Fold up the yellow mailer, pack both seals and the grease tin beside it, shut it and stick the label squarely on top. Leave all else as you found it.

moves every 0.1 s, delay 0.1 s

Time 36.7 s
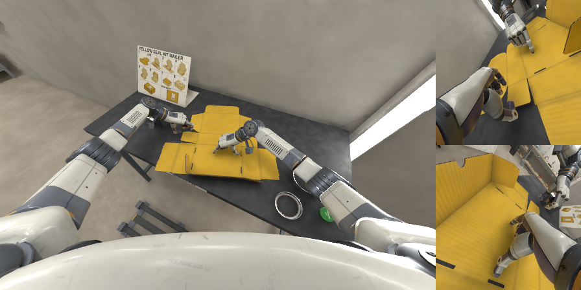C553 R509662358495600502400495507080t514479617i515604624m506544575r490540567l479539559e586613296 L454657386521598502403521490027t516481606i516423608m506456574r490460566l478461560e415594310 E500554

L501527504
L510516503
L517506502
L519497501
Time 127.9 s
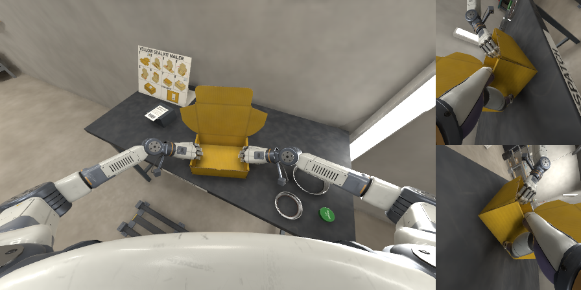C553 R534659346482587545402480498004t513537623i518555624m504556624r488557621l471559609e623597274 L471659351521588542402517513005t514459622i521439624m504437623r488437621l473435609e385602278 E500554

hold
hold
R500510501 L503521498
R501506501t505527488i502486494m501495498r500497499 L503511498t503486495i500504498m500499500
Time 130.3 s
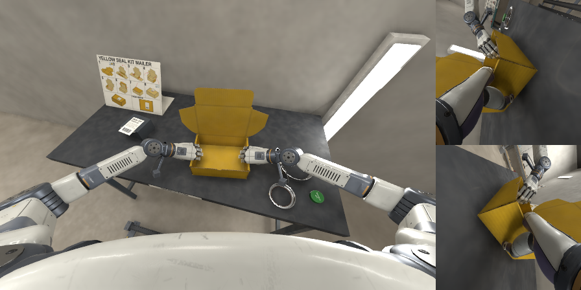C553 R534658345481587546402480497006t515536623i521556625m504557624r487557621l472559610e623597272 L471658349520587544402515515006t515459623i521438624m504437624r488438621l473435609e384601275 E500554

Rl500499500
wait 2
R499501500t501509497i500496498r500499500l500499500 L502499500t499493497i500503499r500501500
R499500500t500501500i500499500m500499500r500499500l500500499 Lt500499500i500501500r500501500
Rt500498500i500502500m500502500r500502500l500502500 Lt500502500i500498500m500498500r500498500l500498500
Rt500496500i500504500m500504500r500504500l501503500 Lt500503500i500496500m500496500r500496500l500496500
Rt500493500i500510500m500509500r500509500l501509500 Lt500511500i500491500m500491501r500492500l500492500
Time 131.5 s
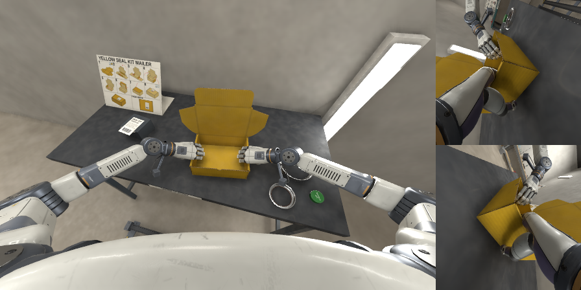C553 R534654344483590541402482499029t515524624i521568625m504567625r487568621l473569609e624594275 L471654348518590539402513514045t515483624i521423625m504423625r487423621l473422609e384599279 E500554

R499468500482502493500 L502469502483499507500
R500468499482503493500 L500468501483498507500
R502468496483505494500 L497466501483496506500
R509471490485509495500 L490466501486492502500
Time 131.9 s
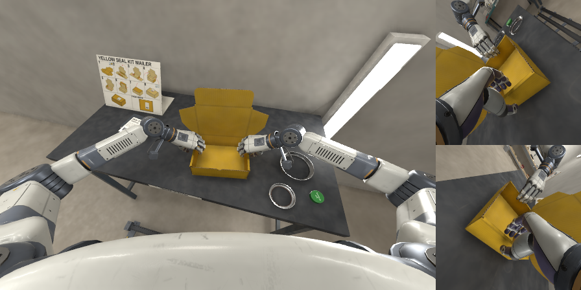C553 R534643343492598520401491505029t515525625i521569626m504569625r487569622l472572609e622589281 L471642348509598519401507510046t515484625i521423625m504423625r487422621l473420609e386594287 E500554

R516476484487512496500 L483468501490488497500
R523483478492516498500 L477474499495486494500
R529491474497518500500 L475480499499485492500
R538497474499519500500 L474484498501485490500
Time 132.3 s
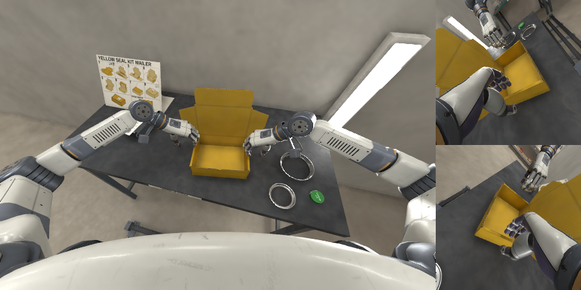C553 R541633336500600502403499523029t515525625i521569626m504569625r487569622l472572609e627582279 L465629347510599505401510493046t515484625i521423625m504423625r487422621l473420609e382588286 E500554

R545501477499518500500 L474485499502485490500e475487468
R550505483500515500500 L475487500503485491500
R553508489500513500500 L475487500503485491500
R554509493500511500500 L475487499502485490500
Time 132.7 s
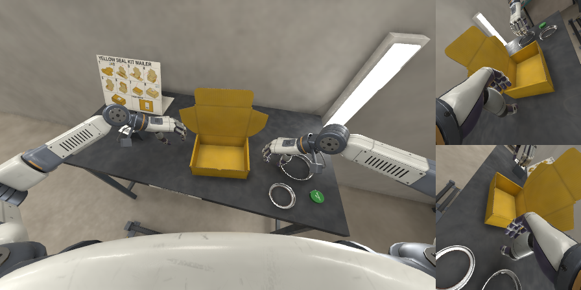C553 R559633327500600502412499547029t515525625i521569626m504569625r487569622l472572609e638570260 L454622348522597512407524472046t515484625i521423625m504423625r487422621l473420609e372583273 E500554

R555510494500510500500 L475487499502484490500
R555510495500509500500 L475487499503484490500
R556511496499509500500 L476488500503486491500
R554512496500509500500 L485493500501492495500
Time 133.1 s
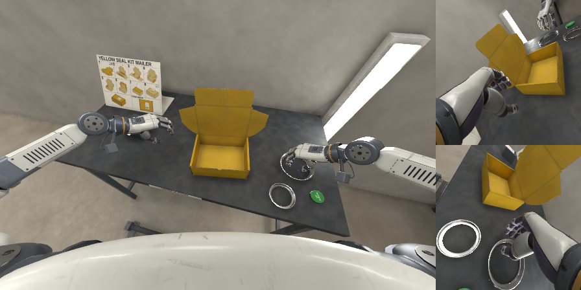C553 R585637324500600502421499562029t515525625i521569626m504569625r487569622l472572609e642555245 L443616347533592523423540451046t515484625i521423625m504423625r487422621l473420609e363573257 E500554

R551515496500508499500 L495498501500497498500
R538525497500506499500
R523533498500504500500
R510524499 L500500500
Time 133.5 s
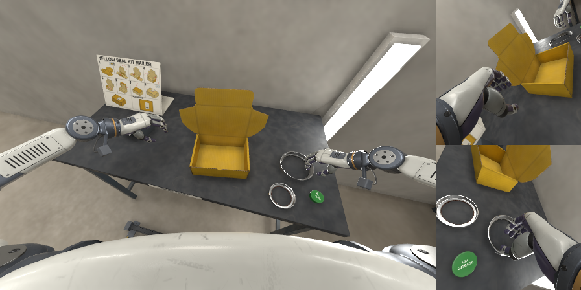C553 R604645323500600502428499570029t515525625i521569626m504569625r487569622l472572609e642553243 L440614348534590525426543448046t515484625i521423625m504423625r487422621l473420609e363572255 E500554

R503509500
hold
hold
hold
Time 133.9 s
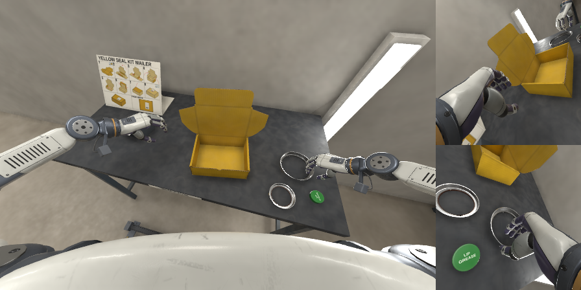C553 R606650323500600502429499570029t515525625i521569626m504569625r487569622l472572609e642554243 L440614347534590525426543448046t515484625i521423625m504423625r487422621l473420609e363572255 E500554

R500500500
R500499499
R500498498
R500497497
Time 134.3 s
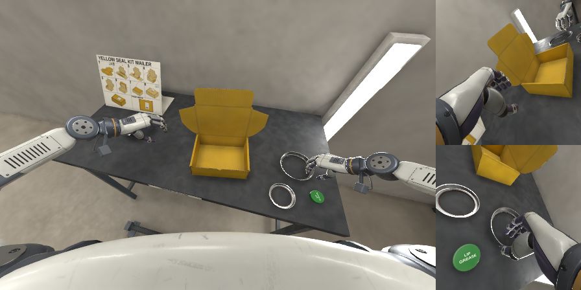C553 R605649322500600502429499570029t515525625i521569626m504569625r487569622l472572609e642553243 L440614347534590525426543448046t515484625i521423625m504423625r487422621l473420609e363572255 E500554

hold
R500499499
hold
hold
R500514501t500507500i500494500m500495500r500495500l500495500
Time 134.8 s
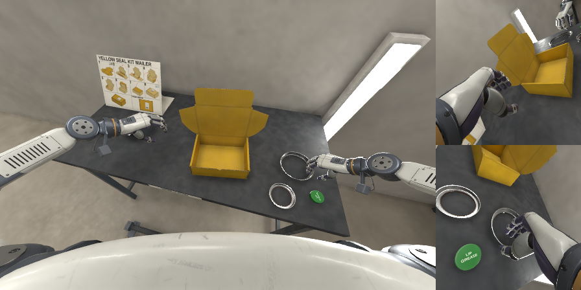C553 R605649322500600502429499570029t515525625i521569626m504569625r487569622l472572609e642553242 L440614347534590525426543448046t515484625i521423625m504423625r487422621l473420609e363572255 E500554

R500526502
R500528501t500507500i500493500m500495500r500495500l500495500
R501520501t500506500i500493500m500495500r500495500l500494500
R500511500t500505500i500493500m500495500r500495500l500494500
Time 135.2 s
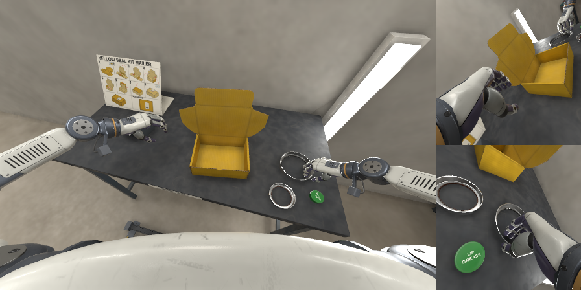C553 R605658322500600502429499570016t515532625i521562626m504563625r487564622l472566609e642558245 L440614347534590525426543448046t515484625i521423625m504423625r487422621l473420609e363572255 E500554

Rt500505500i500493500m500495500r500495500l500494500
R500501500t500506500i500493500m500495500r500495500l500494500
R500502500t500506500i500498499m500495500r500495500l500494500
R501503500t500506500m500495500r500495500l500494500
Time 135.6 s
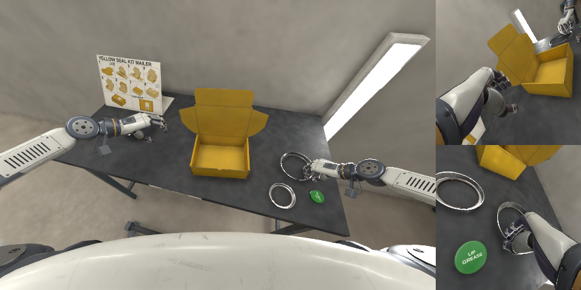C553 R605660322500600502429499570003t515538625i521555627m504556626r487557622l472558609e642560246 L440614347534590525426543448046t515484625i521423625m504423625r487422621l473420609e363572255 E500554

R501503500t500501499m500495500r500495500l500495500
Rt501510497i499492498m500499499r500493500l500494500
R500502500t502523490i499484495m500497497
Rt504536481i498478491m500494495r501495498l501497499
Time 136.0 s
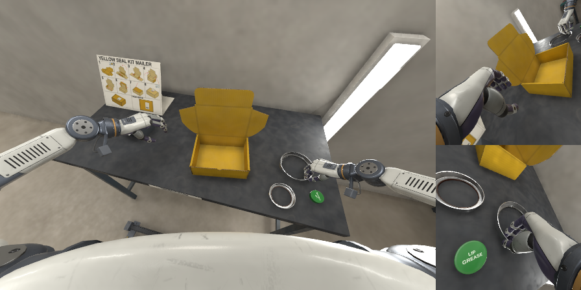C553 R605660323500600502429499570000t515539625i521554626m504553625r487552622l472552610e642560247 L440614347534590525426543448046t515484625i521423625m504423625r487422621l473420609e363572255 E500554

Rt505539478i498478490m500493496r502493497l501497499
Rl501496499
Rt504538479m500495498r501494497
hold
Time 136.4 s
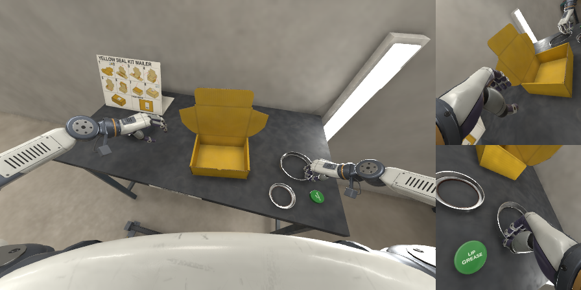C553 R605660322500600502429499570000t516540625i522553626m504550623r488550622l473551610e642560247 L440614347534590525426543448046t515484625i521423625m504423625r487422621l473420609e363572255 E500554

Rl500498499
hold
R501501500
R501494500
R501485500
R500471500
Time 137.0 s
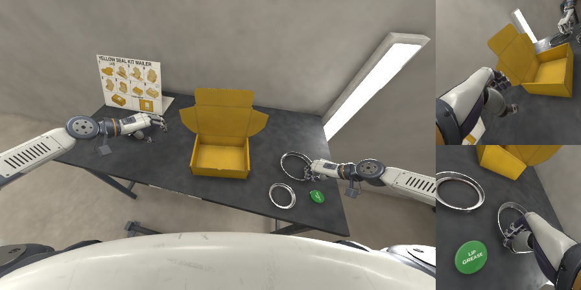C553 R605659322500600501429499570000t516540625i522554626m503550623r487550622l473551610e642560246 L440614347534590525426543448046t515484625i521423625m504423625r487422621l473420609e363572255 E500554

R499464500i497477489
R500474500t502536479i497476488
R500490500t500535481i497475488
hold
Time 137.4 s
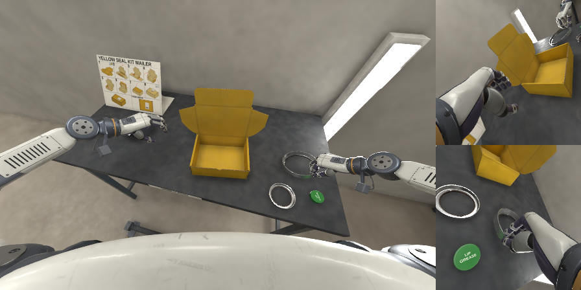C553 R606648322501600501429499570000t520543624i522556627m503551624r487551622l473549609e642552243 L440614347534590525426543448046t515484625i521423625m504423625r487422621l473420609e363572255 E500554

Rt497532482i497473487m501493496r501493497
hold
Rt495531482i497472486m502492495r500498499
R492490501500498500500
